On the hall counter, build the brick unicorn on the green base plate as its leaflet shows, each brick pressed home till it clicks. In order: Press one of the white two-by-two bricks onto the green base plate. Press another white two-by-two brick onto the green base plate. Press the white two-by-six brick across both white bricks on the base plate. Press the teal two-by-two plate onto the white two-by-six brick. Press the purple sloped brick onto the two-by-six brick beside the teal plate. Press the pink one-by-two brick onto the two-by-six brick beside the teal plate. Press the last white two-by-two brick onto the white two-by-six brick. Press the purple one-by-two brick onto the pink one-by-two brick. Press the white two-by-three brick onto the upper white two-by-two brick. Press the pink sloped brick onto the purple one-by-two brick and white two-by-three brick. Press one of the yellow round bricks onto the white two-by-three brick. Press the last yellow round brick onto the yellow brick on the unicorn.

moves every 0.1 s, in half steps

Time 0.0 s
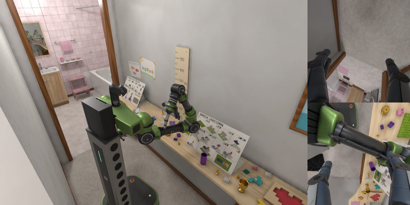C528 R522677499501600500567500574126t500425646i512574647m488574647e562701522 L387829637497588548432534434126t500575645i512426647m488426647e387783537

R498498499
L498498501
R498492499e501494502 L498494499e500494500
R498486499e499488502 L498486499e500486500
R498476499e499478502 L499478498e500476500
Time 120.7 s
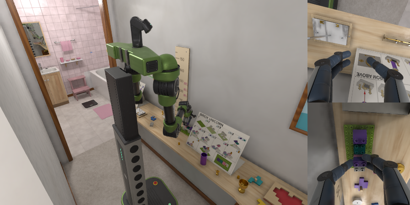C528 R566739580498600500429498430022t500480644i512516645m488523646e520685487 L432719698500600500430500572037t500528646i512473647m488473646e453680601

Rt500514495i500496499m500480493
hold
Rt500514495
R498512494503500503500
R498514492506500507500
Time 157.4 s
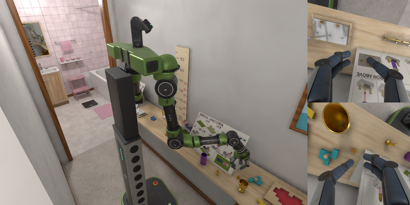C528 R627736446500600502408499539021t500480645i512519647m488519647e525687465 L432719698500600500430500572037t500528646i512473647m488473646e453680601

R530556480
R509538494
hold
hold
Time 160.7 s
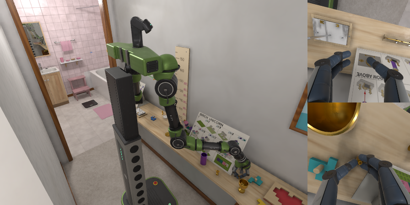C528 R630753444500600500408500540003t500489644i512508646m488510646e529686465 L432719698500600500430500572037t500528646i512473647m488473646e453680601

R498454499
R483426505500502500500
R463412516498506501500
R430424539499510502500
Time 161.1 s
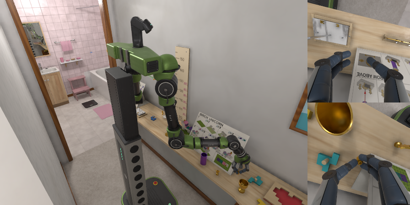C528 R627741446500600499409501542003t500489644i512508646m488510646e526687465 L432719698500600500430500572037t500528646i512473647m488473646e453680601

R403444563499514502500
R391464588501512502500
R398472607501510502500
R410474621
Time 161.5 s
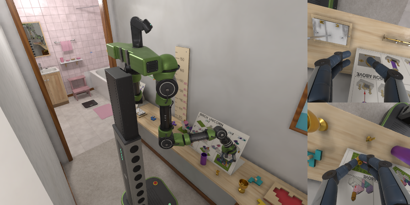C528 R610734461500600499412500548003t500489644i512508646m488510646e510688467 L432719698500600500430500572037t500528646i512473647m488473646e453680601

R421474626500502500500
R428472628502498499500
R431468630502496499500
R431466630502492499500
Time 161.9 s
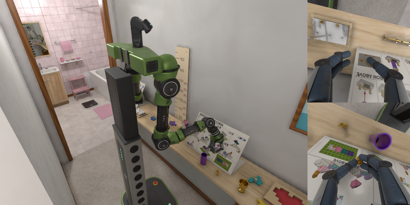C528 R597729483501600499412501547003t500489644i512508646m488510646e501687464 L432719698500600500430500572037t500528646i512473647m488473646e453680601

R429466630502490501500
R428466628502490501500
R428464628503488503500
R428464626503486505500
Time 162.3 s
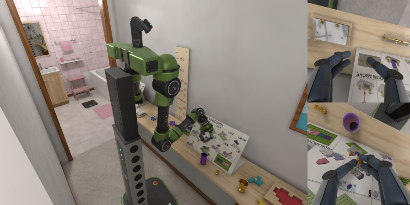C528 R585723505501600499409501541003t500489644i512508646m488510646e502687460 L432719698500600500430500572037t500528646i512473647m488473646e453680601

R423464625504484507500
R419466625502482508500
R417466625500480508500
R417470627500478508500
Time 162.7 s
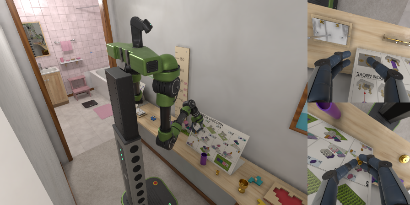C528 R571717527497600499405498531003t500489644i512508646m488510646e509688463 L432719698500600500430500572037t500528646i512473647m488473646e453680601

R420474630498476507500
R433482637499472504500
R447490644498468501500
R471500650499466498500
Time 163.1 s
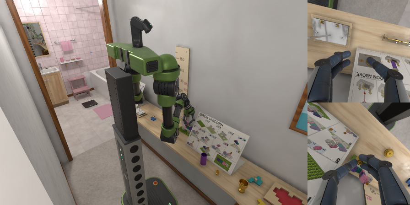C528 R560714550496600497401497515003t500489644i512508646m488510646e515687476 L432719698500600500430500572037t500528646i512473647m488473646e453680601

R490504651501464496500
R511504652501464498500
R520502648504464501500
R520514631504468509500
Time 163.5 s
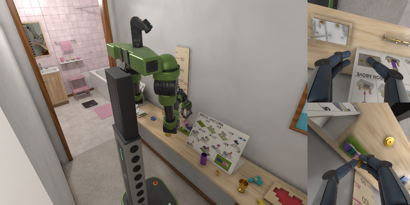C528 R561715576498600496400498495003t500489644i512508646m488510646e520683495 L432719698500600500430500572037t500528646i512473647m488473646e453680601

R513528606506474515500
R506544564505482513500
R502548531
R498536507
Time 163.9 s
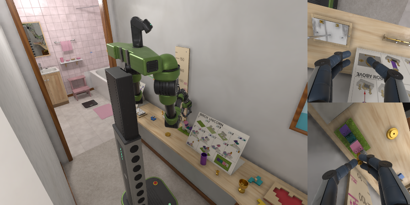C528 R562722588492600497402491485003t500489644i512508646m488510646e524679504 L432719698500600500430500572037t500528646i512473647m488473646e453680601

hold
hold
R499500498
hold
hold
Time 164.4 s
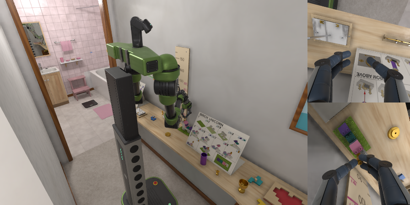C528 R562724588492600498402492485003t500489644i512508646m488510646e523679504 L432719698500600500430500572037t500528646i512473647m488473646e453680601

R499504496502500501500
R496510493505500503500
R496514493
R498516494
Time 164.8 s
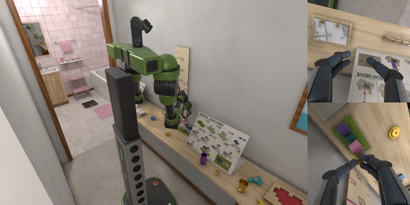C528 R562725587491600500402491484003t500489644i512508646m488510646e523680503 L432719698500600500430500572037t500528646i512473647m488473646e453680601

R499514498
R499514498
R499514498
R499514496
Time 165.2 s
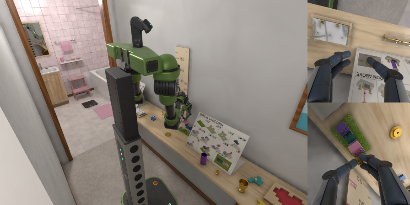C528 R562728587491600500402491484003t500489644i512508646m488510646e523680502 L432719698500600500430500572037t500528646i512473647m488473646e453680601

R499512496
hold
hold
hold
R499504496t500506498i500496498m500495498
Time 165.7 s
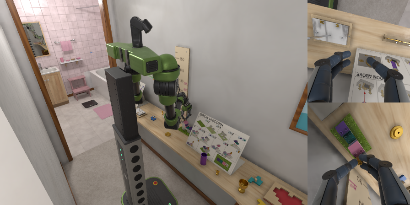C528 R562728587491600500402491484003t500489644i512509646m488510646e523680502 L432719698500600500430500572037t500528646i512473647m488473646e453680601

R499500498t500499500i500499500m500499500
R499496498t500498500i500501500m500501500
R499494498t500499500
Rt500499500i500502500m500502500
Rt500498500i500503500m500503500
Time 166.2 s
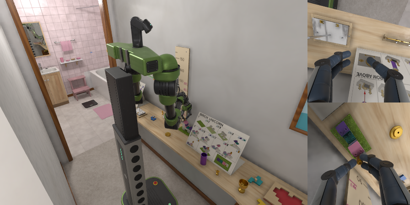C528 R562728588490600500402491484008t500486645i512511646m488512647e523680503 L432719698500600500430500572037t500528646i512473647m488473646e453680601

Rt500493501i500509500m500507500
Rt500492501i500510500m500508500
Rt500496501i500506500m500505500
R499496496i500502500m500502500
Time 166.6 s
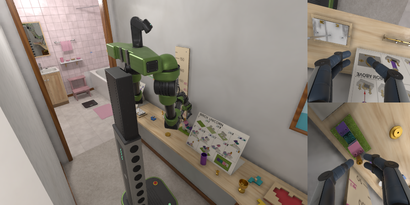C528 R562728587490600500402491484022t500480646i512519646m488519647e523680502 L432719698500600500430500572037t500528646i512473647m488473646e453680601

R499482496
R496464493i500499500m500499500
R488444476
R475436453t500496500i500504500m500504500
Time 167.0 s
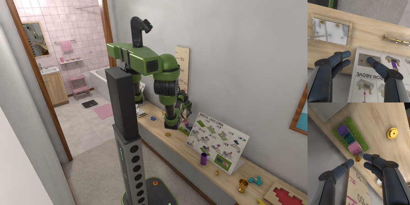C528 R561721586491600500402491484021t500480646i512519646m488519647e523680502 L432719698500600500430500572037t500528646i512473647m488473646e453680601

R461440421t500487500i500513500m500513500
R451452401t500481500i500519500m500519500
R455466406
R464478425
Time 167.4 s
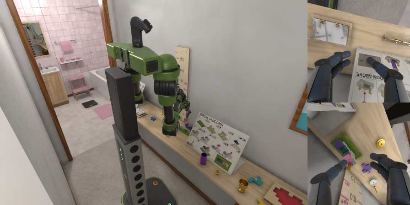C528 R554713571491600501402491484056t500463646i512536647m488536647e519685490 L432719698500600500430500572037t500528646i512473647m488473646e453680601

R478488456
hold
hold
hold
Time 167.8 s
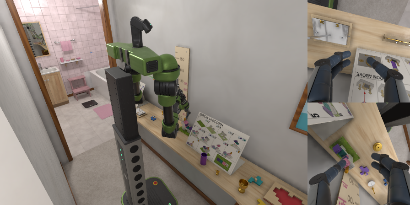C528 R552713567491600500402491484060t500461646i512538646m488538647e517686486 L432719698500600500430500572037t500528646i512473647m488473646e453680601

hold
hold
hold
R499498496
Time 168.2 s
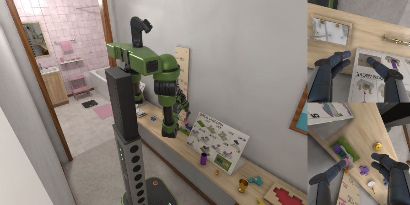C528 R552712567490600500402491484060t500461646i512538646m488538647e517686486 L432719698500600500430500572037t500528646i512473647m488473646e453680601

hold
hold
hold
hold
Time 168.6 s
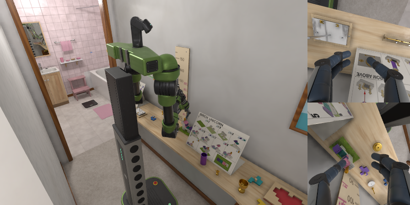C528 R552712567490600500402491484060t500461646i512538646m488538647e517686486 L432719698500600500430500572037t500528646i512473647m488473646e453680601

hold
hold
hold
hold
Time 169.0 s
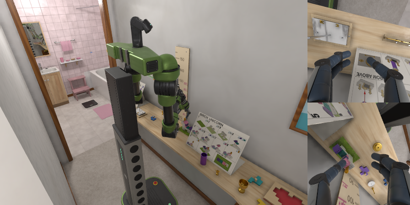C528 R552712567490600500402491484060t500461646i512538646m488538647e517686486 L432719698500600500430500572037t500528646i512473647m488473646e453680601

done
